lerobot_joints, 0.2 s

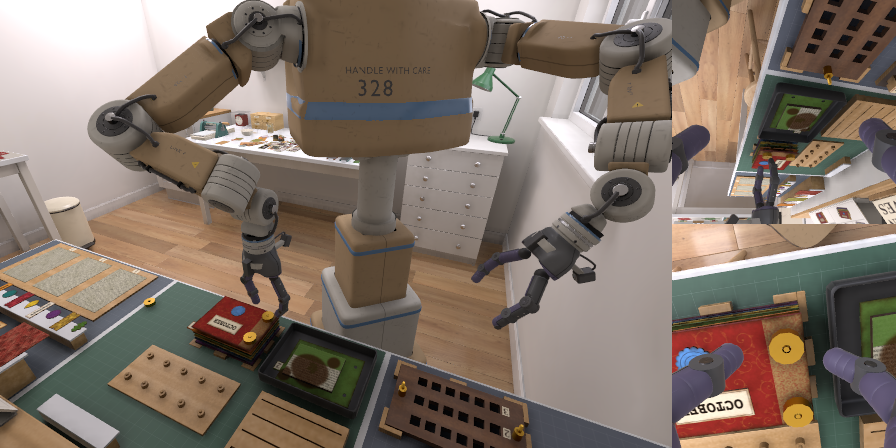R joints 29 57 -66 119 -74 -40 100, 203 -328 84, 0 1 -100, 78 63 1, 50, tips 0 -34 146, 0 33 146. L joints 88 9 -127 67 -27 37 -38, 413 35 196, -21 -53 -82, 93 -38 0, 95, tips 0 56 146, 0 -55 147. Torso joints 670. Base. Camera 735 -343 560, -84 26 -48, 29 96 1
{"right_j1.pos": 28.7, "right_j2.pos": 57.3, "right_j3.pos": -66.2, "right_j4.pos": 118.7, "right_j5.pos": -74.4, "right_j6.pos": -40.3, "right_j7.pos": 99.7, "right_grip.pos": 40, "right_thumb_x.pos": 0.0, "right_thumb_y.pos": -33.9, "right_thumb_z.pos": 145.7, "right_index_x.pos": 0.0, "right_index_y.pos": 32.7, "right_index_z.pos": 146.1, "left_j1.pos": 88.3, "left_j2.pos": 9.0, "left_j3.pos": -126.9, "left_j4.pos": 66.7, "left_j5.pos": -26.7, "left_j6.pos": 36.7, "left_j7.pos": -38.0, "left_grip.pos": 75, "left_thumb_x.pos": 0.0, "left_thumb_y.pos": 55.7, "left_thumb_z.pos": 146.0, "left_index_x.pos": 0.0, "left_index_y.pos": -55.4, "left_index_z.pos": 146.7, "t1.pos": 670.2, "forward.pos": 0.0, "left.pos": 0.0, "turn_left.pos": 0.0}

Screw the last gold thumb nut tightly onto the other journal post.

{"right_j1.pos": 37.8, "right_j2.pos": 59.9, "right_j3.pos": -75.1, "right_j4.pos": 130.6, "right_j5.pos": -80.4, "right_j6.pos": -39.3, "right_j7.pos": 115.4, "right_grip.pos": 40, "right_thumb_x.pos": 0.0, "right_thumb_y.pos": -34.0, "right_thumb_z.pos": 145.6, "right_index_x.pos": 0.0, "right_index_y.pos": 33.2, "right_index_z.pos": 146.4, "left_j1.pos": 88.2, "left_j2.pos": 9.0, "left_j3.pos": -126.9, "left_j4.pos": 66.7, "left_j5.pos": -26.7, "left_j6.pos": 36.6, "left_j7.pos": -38.1, "left_grip.pos": 75, "left_thumb_x.pos": 0.0, "left_thumb_y.pos": 55.9, "left_thumb_z.pos": 146.0, "left_index_x.pos": 0.0, "left_index_y.pos": -55.8, "left_index_z.pos": 146.6, "t1.pos": 670.6, "forward.pos": 0.0, "left.pos": 0.0, "turn_left.pos": 0.0}
